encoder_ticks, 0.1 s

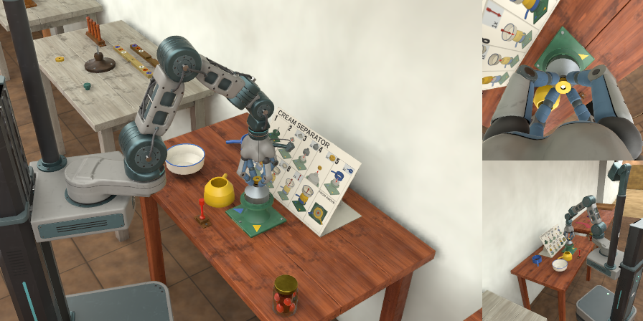R joints 19 -28 19 117 0 44 172, 555 1 156, 0 0 -100, -96 -29 0, 25, tips 0 -21 154, 23 0 155, 0 23 156, -22 0 155. Torso joints 554. Base. Camera 197 -1358 1216, 18 80 -58, 98 -22 0
2265,1725,2262,3384,2049,2546,4008,25,0,-21,154,23,0,155,0,23,156,-22,0,155,554,0,0,2048

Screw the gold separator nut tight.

2266,1724,2262,3383,2050,2546,4005,29,0,-23,154,24,0,155,0,25,156,-23,0,155,554,0,0,2048
